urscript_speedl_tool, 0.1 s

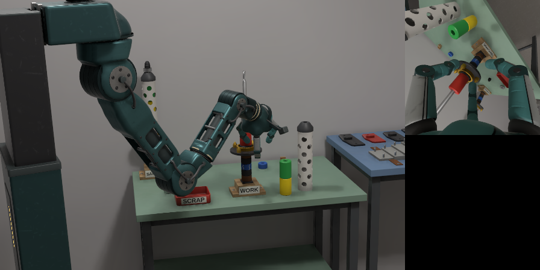R 148 531 1817, 7 81 58, -91 29 -30, 57, tips 0 -37 152, 32 18 152, -32 18 152. Base. Camera 721, -1 26 96, 100 4 0

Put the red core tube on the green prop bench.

speedl(in_tool([-0.195, 0.014, 0.012, 0.00, 0.00, 0.00]), a=5)
rq_move(156)
set_thumb([0.000, 0.000, 0.000])
set_index([0.000, 0.000, 0.000])
set_middle([0.000, 0.000, 0.000])
set_base([0.000, 0.000, 0.00])
